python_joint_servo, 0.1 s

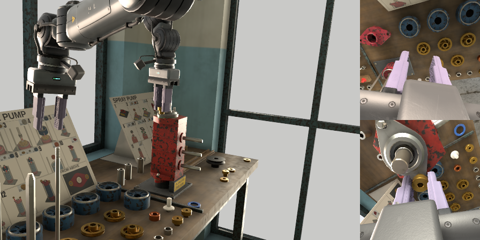R joints 73 23 -126 116 -56 -32 -92, 253 -117 285, 0 0 -100, -100 0 0, 26. L joints -43 6 -2 127 9 -81 -7, 200 275 276, 6 7 -100, -7 -99 -7, 36. Torso joints 737. Base. Camera -564 612 452, 70 -69 -18, -70 -72 7
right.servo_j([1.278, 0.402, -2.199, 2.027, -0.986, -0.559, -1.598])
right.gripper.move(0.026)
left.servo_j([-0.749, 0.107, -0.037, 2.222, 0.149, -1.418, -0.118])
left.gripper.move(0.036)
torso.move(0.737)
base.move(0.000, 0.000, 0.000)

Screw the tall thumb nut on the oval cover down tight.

right.servo_j([1.223, 0.438, -2.128, 2.021, -1.042, -0.583, -1.220])
right.gripper.move(0.000)
